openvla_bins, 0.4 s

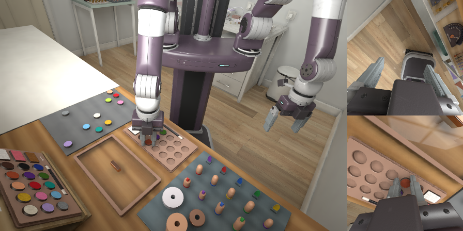R -87 89 659, -8 75 66, -100 -5 -6, 24. L 380 42 672, -8 75 65, -100 -5 -7, 94. Base. Camera 1265, 8 -75 -65

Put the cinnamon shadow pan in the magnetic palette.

128 127 126 128 128 128 107 128 128 128 128 128 128 255 128 128 128
